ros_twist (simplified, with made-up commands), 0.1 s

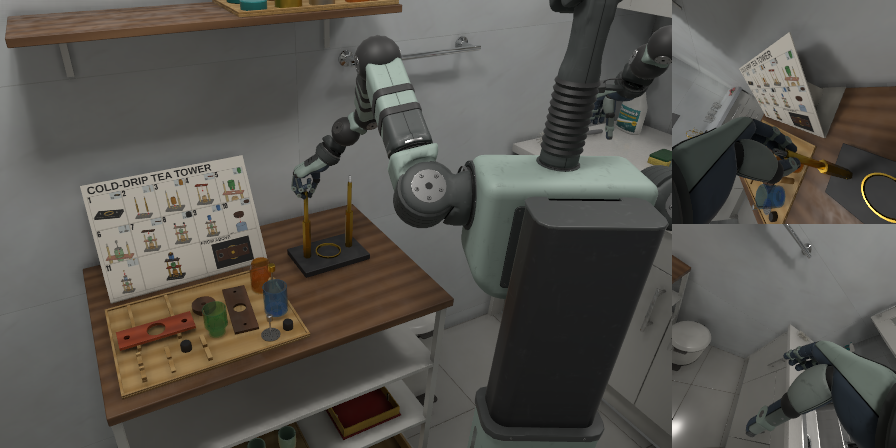R 418 -239 428, 0 0 -100, 100 0 0, 81, tips 13 -10 103, 18 89 104, 3 90 105, -11 90 102. L 465 449 220, 0 1 -100, 9 -100 -1, 3, tips 13 -32 104, 20 -49 105, 5 -46 104, -8 -34 49. Base. Camera -768 360 879, 85 1 -52, 1 -100 0

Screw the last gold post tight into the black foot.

right_twist: {linear: {x: 0.000, y: 0.000, z: 0.000}, angular: {x: 0.00, y: 0.00, z: 0.00}}
right_gripper: {position: 0.081}
right_thumb: {thumb_x: 0.000, thumb_y: 0.000, thumb_z: 0.000}
right_index: {index_x: 0.000, index_y: 0.000, index_z: 0.000}
right_middle: {middle_x: 0.000, middle_y: 0.000, middle_z: 0.000}
right_ring: {ring_x: 0.000, ring_y: 0.000, ring_z: 0.000}
left_twist: {linear: {x: 0.008, y: -0.002, z: 0.000}, angular: {x: -0.02, y: 0.05, z: -2.01}}
left_gripper: {position: 0.000}
left_thumb: {thumb_x: 0.000, thumb_y: 0.000, thumb_z: 0.000}
left_index: {index_x: -0.004, index_y: 0.020, index_z: 0.003}
left_middle: {middle_x: 0.000, middle_y: 0.000, middle_z: 0.000}
left_ring: {ring_x: 0.000, ring_y: -0.010, ring_z: -0.018}
cmd_vel: {linear: {x: 0.000, y: 0.000}, angular: {z: 0.00}}
